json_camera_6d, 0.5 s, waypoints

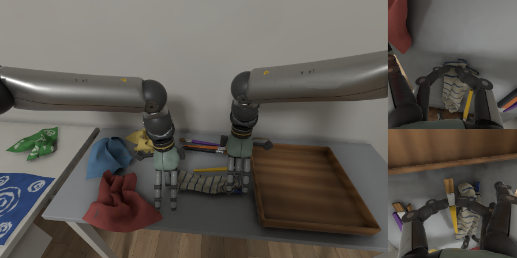R 137 138 633, -1 85 53, -11 52 -84, 9, tips 0 -15 129, 23 85 142, 0 12 130, -23 85 142. L -65 170 615, 12 83 54, 12 -55 83, 8, tips 0 14 145, 23 -102 129, 0 -11 147, -23 -102 130. Base. Camera 552, 0 -76 -66
{"right": {"position": [0.137, 0.138, 0.633], "rotation": [0.994, 0.067, -0.089, -0.111, 0.524, -0.844], "gripper": 0.009, "thumb": [0.000, -0.015, 0.129], "index": [0.023, 0.085, 0.142], "middle": [0.000, 0.012, 0.130], "ring": [-0.023, 0.085, 0.142]}, "left": {"position": [-0.065, 0.170, 0.615], "rotation": [-0.986, 0.035, 0.162, 0.116, -0.553, 0.825], "gripper": 0.008, "thumb": [0.000, 0.014, 0.145], "index": [0.023, -0.102, 0.129], "middle": [0.000, -0.011, 0.147], "ring": [-0.023, -0.102, 0.130]}, "base": [0.000, 0.000, 0.000]}

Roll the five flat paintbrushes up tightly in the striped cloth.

{"right": {"position": [0.114, 0.116, 0.661], "rotation": [0.993, 0.080, -0.087, -0.118, 0.614, -0.780], "gripper": 0.000, "thumb": [0.000, -0.012, 0.127], "index": [0.023, 0.083, 0.142], "middle": [0.000, 0.007, 0.128], "ring": [-0.023, 0.083, 0.142]}, "left": {"position": [-0.066, 0.171, 0.615], "rotation": [-0.986, 0.036, 0.162, 0.115, -0.551, 0.826], "gripper": 0.008, "thumb": [0.000, 0.015, 0.145], "index": [0.023, -0.102, 0.129], "middle": [0.000, -0.012, 0.147], "ring": [-0.023, -0.103, 0.129]}, "base": [0.000, 0.000, 0.000]}
